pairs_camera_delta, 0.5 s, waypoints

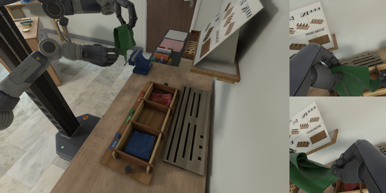R -125 -198 614, 59 -28 75, 79 39 -47, 0, tips 13 43 124, 20 51 126, 3 49 126, -12 47 121, -28 49 109. L -79 -309 629, 12 93 35, -94 0 33, 0, tips 15 -44 122, 20 -59 125, 4 -58 125, -13 -54 122, -28 -56 109. Base. Camera 720, 1 -68 -74

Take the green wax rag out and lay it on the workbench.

R: position x=-2 y=-2 z=-12 rotation rx=-10.1 ry=-4.8 rz=+2.9 grip=+1 thumb thumb_x=+4 thumb_y=+21 thumb_z=-9 index index_x=+0 index_y=-13 index_z=-6 middle middle_x=+1 middle_y=-6 middle_z=-3 ring ring_x=+0 ring_y=+0 ring_z=+0 little little_x=+0 little_y=+0 little_z=+0 | L: position x=-1 y=+6 z=+10 rotation rx=-8.0 ry=-0.4 rz=+4.5 thumb thumb_x=+2 thumb_y=-11 thumb_z=-5 index index_x=+0 index_y=+10 index_z=-3 middle middle_x=-1 middle_y=+3 middle_z=-1 ring ring_x=+0 ring_y=+0 ring_z=+0 little little_x=+0 little_y=-1 little_z=+0 | base forward=+0 left=+0 turn_left=+0.0
